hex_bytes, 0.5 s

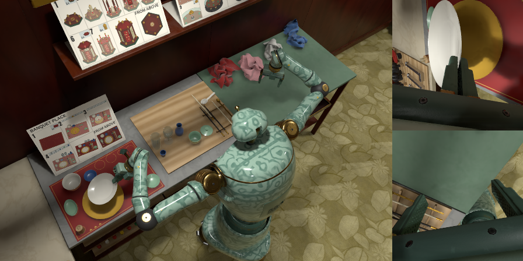R 461 1394 1213, -1 100 1, 97 1 -23, 99. L -345 1486 643, -64 72 -27, 68 69 25, 3. Base. Camera 1627, 3 84 54, 100 -3 0

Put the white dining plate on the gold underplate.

8008008008008008001AB6EC7B89D37FE746760FFF800800800
